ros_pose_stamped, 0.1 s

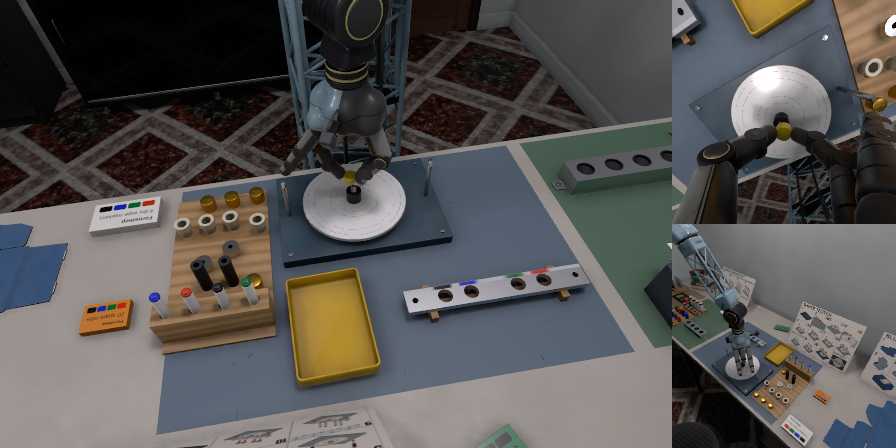R 495 -212 107, 0 -1 -100, -65 -76 1, 16, tips 0 -21 175, 30 108 170, 0 18 177, -30 108 170. Base. Camera 1010 -391 620, -62 18 -77, 34 94 -6
pose: {position: {x: 0.4948, y: -0.2119, z: 0.1068}, orientation: {x: 0.937, y: -0.349, z: 0.002, w: 0.005}}
gripper: {position: 0.0160}
thumb: {thumb_x: 0.0000, thumb_y: -0.0210, thumb_z: 0.1750}
index: {index_x: 0.0303, index_y: 0.1081, index_z: 0.1703}
middle: {middle_x: 0.0000, middle_y: 0.0183, middle_z: 0.1768}
ring: {ring_x: -0.0303, ring_y: 0.1081, ring_z: 0.1703}
base: {forward: 0.0000, left: 0.0000, turn_left: 0.000}

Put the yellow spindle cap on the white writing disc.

pose: {position: {x: 0.4936, y: -0.2084, z: 0.0956}, orientation: {x: 0.936, y: -0.351, z: 0.002, w: 0.003}}
gripper: {position: 0.0012}
thumb: {thumb_x: 0.0000, thumb_y: -0.0118, thumb_z: 0.1721}
index: {index_x: 0.0303, index_y: 0.1083, index_z: 0.1702}
middle: {middle_x: 0.0000, middle_y: 0.0061, middle_z: 0.1727}
ring: {ring_x: -0.0303, ring_y: 0.1083, ring_z: 0.1702}
